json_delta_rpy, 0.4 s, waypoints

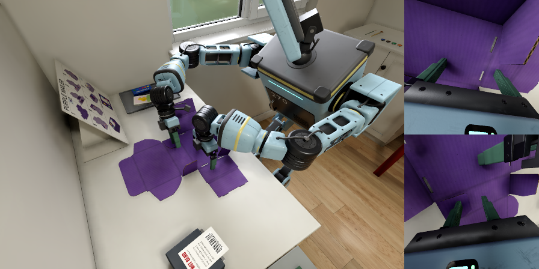R 626 -156 852, 6 41 -91, 11 90 42, 46. L 562 -35 835, 1 0 -100, 11 99 0, 109. Base. Camera 872 386 1512, -40 -56 -72, -81 59 -1

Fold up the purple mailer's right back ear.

{"right": {"position": {"x": 0.6, "y": -9.1, "z": 16.1}, "rotation": {"roll": -3.3, "pitch": 0.5, "yaw": 0.0}, "grip": 0.42}, "left": {"position": {"x": -0.1, "y": -0.6, "z": -9.8}, "rotation": {"roll": 0.4, "pitch": 0.3, "yaw": -0.3}, "grip": 1.00}}
